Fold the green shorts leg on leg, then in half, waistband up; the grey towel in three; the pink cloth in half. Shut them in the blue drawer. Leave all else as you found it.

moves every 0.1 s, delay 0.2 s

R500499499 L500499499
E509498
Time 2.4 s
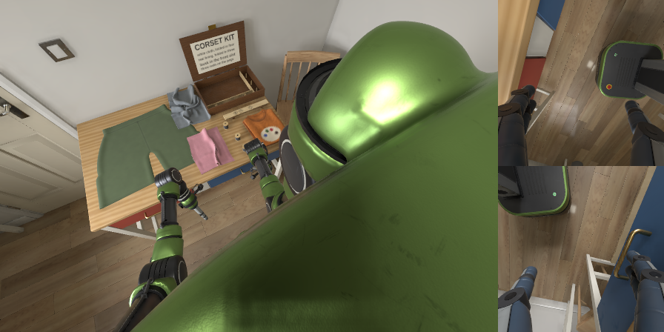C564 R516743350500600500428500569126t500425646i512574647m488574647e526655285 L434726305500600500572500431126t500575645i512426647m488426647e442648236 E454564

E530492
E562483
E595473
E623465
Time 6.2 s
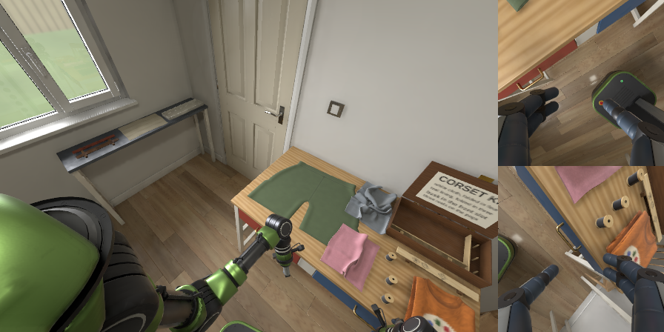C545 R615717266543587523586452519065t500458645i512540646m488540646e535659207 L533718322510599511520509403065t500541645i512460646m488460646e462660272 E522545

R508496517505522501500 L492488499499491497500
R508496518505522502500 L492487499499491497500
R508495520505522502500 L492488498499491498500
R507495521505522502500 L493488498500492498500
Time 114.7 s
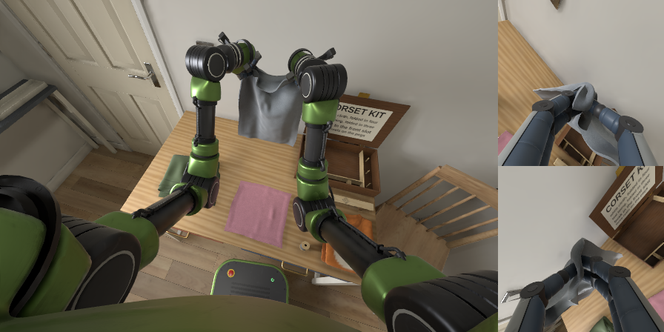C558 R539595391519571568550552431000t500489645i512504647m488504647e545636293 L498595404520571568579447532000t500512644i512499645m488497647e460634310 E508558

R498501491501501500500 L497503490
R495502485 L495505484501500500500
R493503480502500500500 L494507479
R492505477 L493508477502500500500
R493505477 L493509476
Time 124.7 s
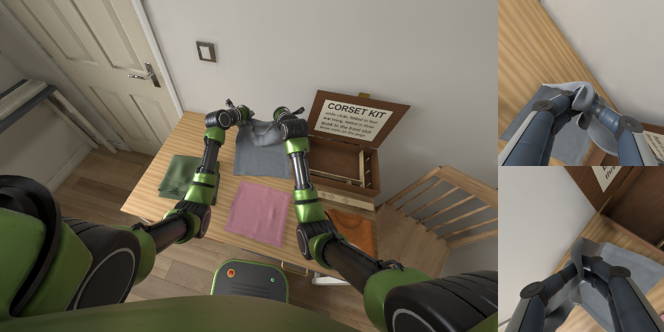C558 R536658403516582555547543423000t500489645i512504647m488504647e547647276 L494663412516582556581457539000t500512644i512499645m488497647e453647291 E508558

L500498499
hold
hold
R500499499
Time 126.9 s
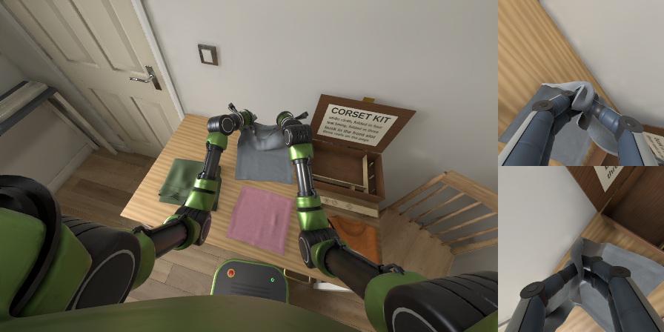C558 R539659397516582555547543423000t500489645i512504647m488504647e549650272 L496664406516582556582458539000t500512644i512499645m488497647e453650287 E508558

R507500479 L507500480500501500500 B514506502
R506499478 L507499479 B515506502
R507499478500501500500 L507499478 B516506502
R508499478 L508499479 B516506502
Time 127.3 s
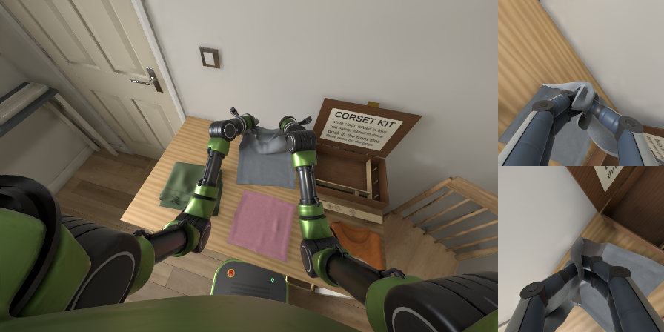C558 R541659390517582555546543423000t500489645i512504647m488504647e550652265 L499664400516582556582458539000t500512644i512499645m488497647e453651282 E508558

R508500478 L508500478 B516505502
R508500478 L508499478500501499500 B516505502
R508499477 L508499478 B516506502
R507499478500501500500 L508499479 B515506502
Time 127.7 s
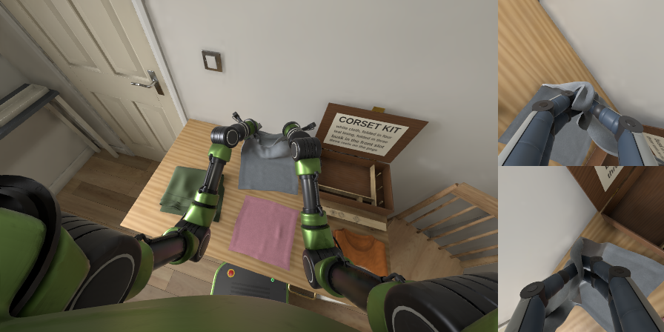C558 R544659383517582555546543422000t500489645i512504647m488504647e551654259 L502664393516582556582458538000t500512644i512499645m488497647e453653277 E508558

R506499478 L507499479 B515506502
R506499479 L506499480 B514505502
R507499480 L506499481 B513505501
R507500481 L507500482499501500500 B513505501
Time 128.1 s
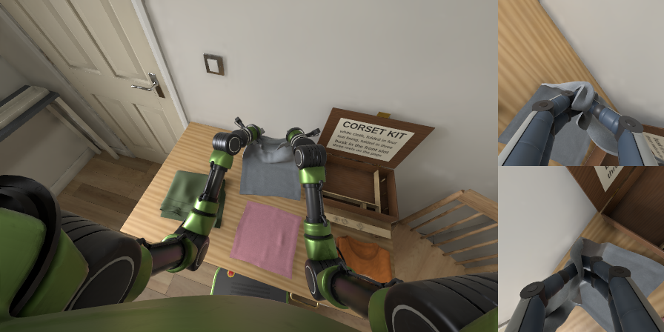C558 R546659376517582555545543422000t500489645i512504647m488504647e552656252 L504664386517581555582457537000t500512644i512499645m488497647e452655271 E508558

R506499482 L506499482 B512505502
R505499484499501500500 L505500484 B511504502
R504499485 L504499485 B510503501
R504499486 L504498487 B509503501
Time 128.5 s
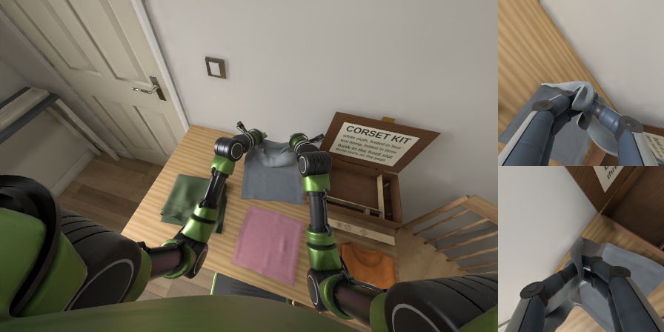C558 R548659369518582555545543422000t500489645i512504647m488504647e553657246 L506664380518582555582457537000t500512644i512499645m488497647e451656268 E508558

R504500488 L504499489 B507503501
R503499490 L503499490 B506502501
R502499491 L502499492 B505502501
L502499494 B504501500
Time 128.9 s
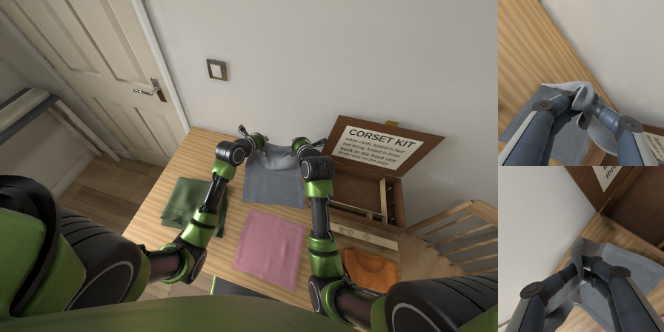C558 R550659365518582554544543421000t500489645i512504647m488504647e553657242 L508664375518582555583457537000t500512644i512499645m488497647e450656264 E508558

R501500496 L501500496
hold
hold
hold
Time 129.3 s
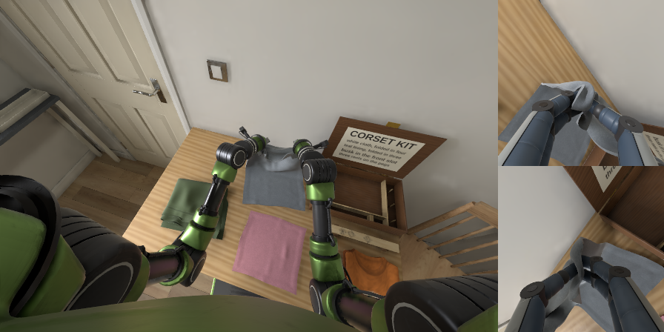C558 R551659363518582554544542421000t500489645i512504647m488504647e554657240 L509664373518582554583457537000t500512644i512499645m488497647e450656263 E508558

hold
R499499499
hold
L500499499
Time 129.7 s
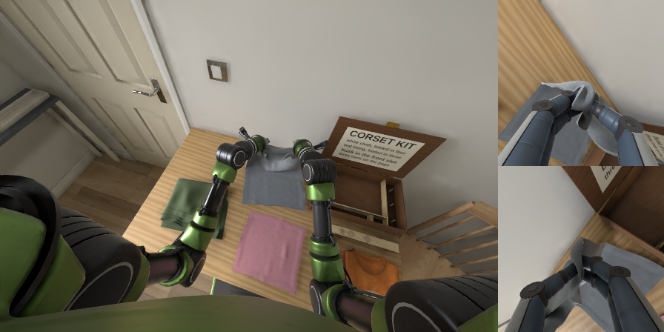C558 R551659363518582554544543421000t500489645i512504647m488504647e553657241 L508664373518582555583457537000t500512644i512499645m488497647e450656263 E508558

hold
hold
hold
hold
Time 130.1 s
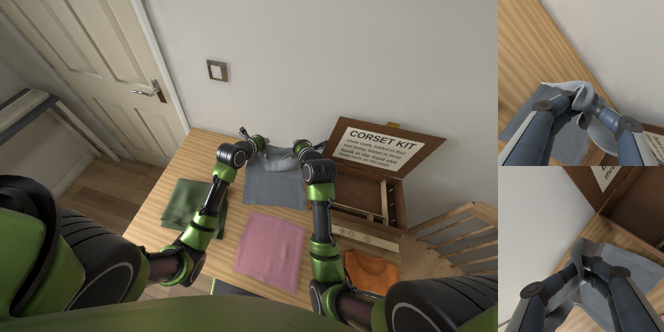C558 R550659363518582554544543421000t500489645i512504647m488504647e554657240 L508664373518582555583457537000t500512644i512499645m488497647e450656263 E508558

R500502502500499500500 L500502502500499500500
R501505506500498500500 L500504505500498500500
R501509512500497500500 L501508508500497500500
R502512516500496500500 L501511511500496500500
R502514518500495500500 L501513513500495500500
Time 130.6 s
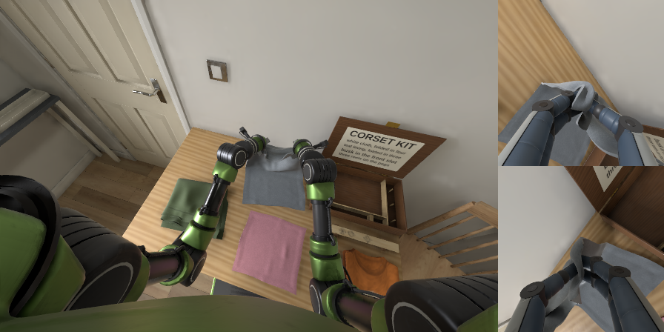C558 R551660364517582554545542422000t500489645i512504647m488504647e554657241 L509665375517582555582457538000t500512644i512499645m488497647e450656264 E508558

R502515518500495500500 L501513514500495500500
R501515519500495500500 L501514514500495500500
R502516518500495500500 L502514514500496500500
R502515518501496500500 L502515514500496500500
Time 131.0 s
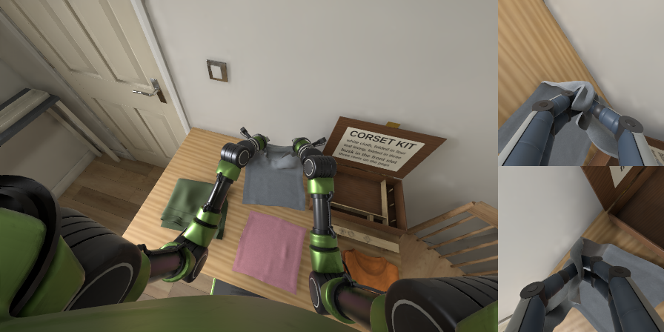C558 R551665370514582555549542424000t500489645i512504647m488504647e554657245 L509669379514582555580458543000t500512644i512499645m488497647e451656266 E508558

R502515518501496500500 L502515514500497500500
R502516518 L501515514500497500500
R502515519500497500500 L501515515501497500500
R502516518 L501515515
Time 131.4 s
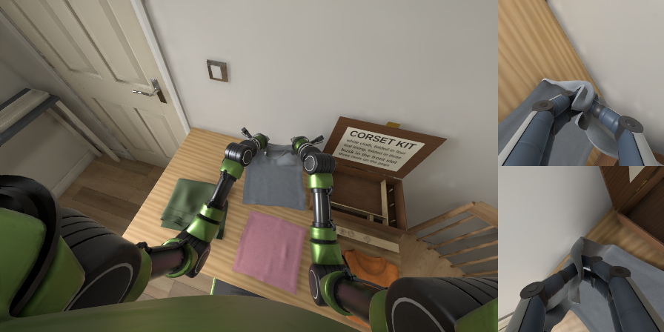C558 R552670377512582556553542427000t500489645i512504647m488504647e554656249 L510675384511582555578458546000t500512644i512499645m488497647e453655269 E508558

R502516518500498500500 L502516515501498499500
R502516518 L502516515
R502516518501499500500 L502517515
R502515518 L502517515
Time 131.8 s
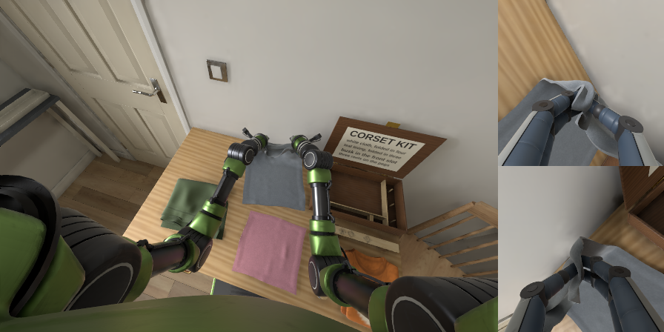C558 R553676384510582556555542428000t500489645i512504647m488504647e554655254 L510680390510582556577457548000t500512644i512499645m488497647e454654272 E508558

R502516517 L502517515501500500500
R502516517 L502517515
R503516517501500500500 L501518515
R503516517 L502518515
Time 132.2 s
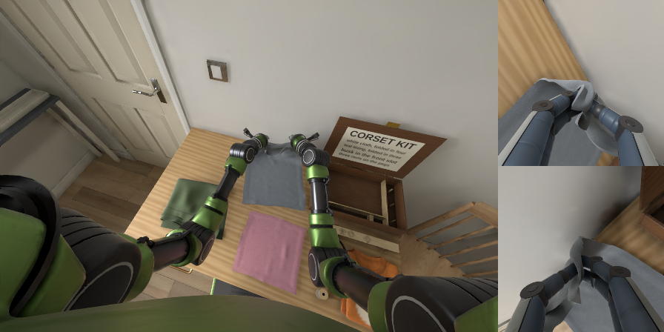C558 R553681389510582556555543428000t500489645i512504647m488504647e555654259 L511685395510582557576457548000t500512644i512499645m488497647e456653276 E508558

R503516517 L502518515501500500500
R503516517501500500500 L502519515
R502515516 L502518515
R502513513 L502515512
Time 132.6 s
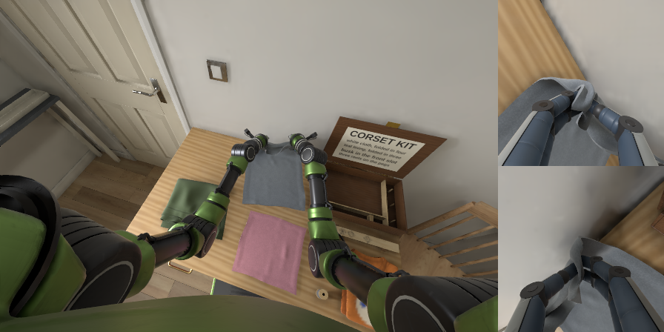C558 R554688396510582557555543429000t500489645i512504647m488504647e555653264 L512693401510581557577457548000t500512644i512499645m488497647e458652280 E508558

R501509510 L502511509
R501505505
R500501502501500500500 L500502501
hold
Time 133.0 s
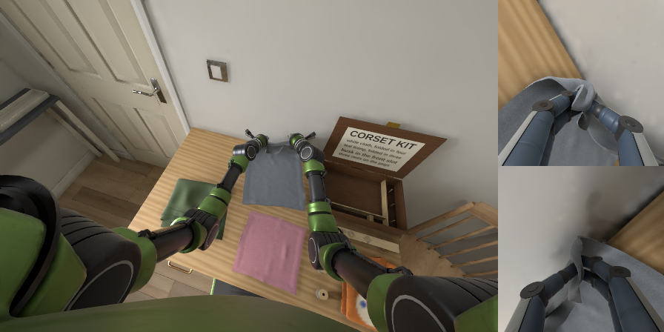C558 R555692401510581557555543429000t500489645i512504647m488504647e555651269 L512698405510581557577457548000t500512644i512499645m488497647e459650285 E508558

hold
hold
hold
hold
R499499500
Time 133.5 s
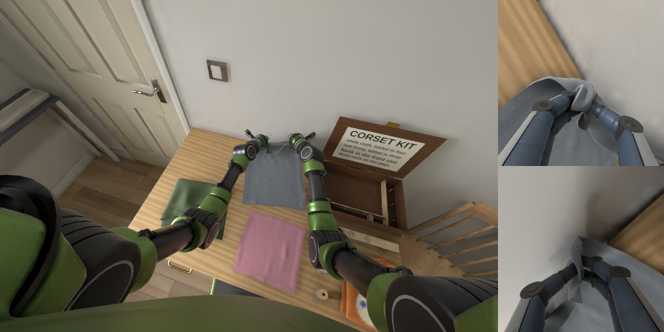C558 R555693401510581558555544429000t500489645i512504647m488504647e555651270 L512699405510581557577457547000t500512644i512499645m488497647e459649286 E508558

hold
hold
R499499499
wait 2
R499500495 L500499497
R499501491 L500500494
R499502486 L499501490501500500500
R499503482 L499502487
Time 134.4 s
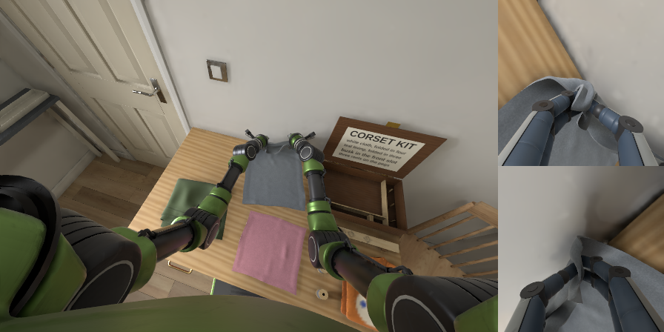C558 R555693401510581558555544429000t500489645i512504647m488504647e555651270 L512699405510581557577457548000t500512644i512499645m488497647e459649286 E508558

R498504479500500499500 L499502485
R498506478 L499503485501499499500
R498507479 L499504485
R498508480 L499504485
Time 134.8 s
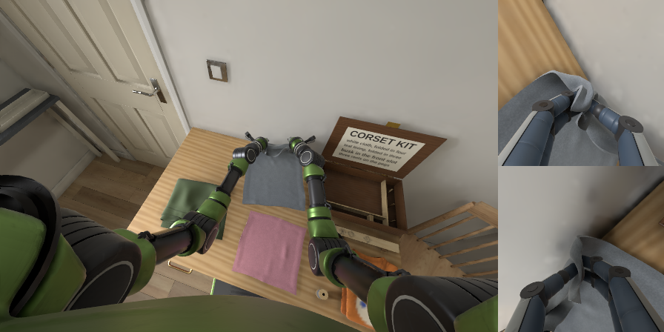C558 R555694396510581558555544429000t500489645i512504647m488504647e555652265 L512699402510581558577456547000t500512644i512499645m488497647e458651282 E508558

R498508480 L499505485500500500500
R498509480 L499505485
R498510480 L498506485
R499511481 L498507486
